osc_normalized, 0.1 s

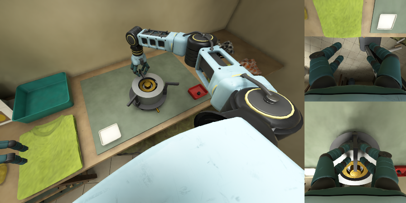R 585 -269 154, -3 -2 -100, -10 -99 2, 22, tips 18 -19 131, 19 19 131, -19 19 131, -19 -19 131. L 347 293 314, 0 -2 -100, -11 -99 2, 62, tips 19 39 131, 19 -39 131, -19 -39 131, -19 39 131. Base. Head -34 59. Camera 110 -37 663, 43 -29 -86, -56 -83 0

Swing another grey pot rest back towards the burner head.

[0.000, 0.001, 0.083, 0.000, 0.000, 0.000, 0.61, 0.000, 0.000, 0.000, 0.000, 0.000, 0.000, 0.000, 0.000, 0.000, 0.000, 0.000, 0.000, 0.000, 0.000, 0.000, 0.000, 0.000, 0.000, -0.10, 0.000, 0.000, 0.000, 0.000, 0.000, 0.000, 0.000, 0.000, 0.000, 0.000, 0.000, 0.000, 0.000, 0.000, 0.000, 0.000, 0.000]
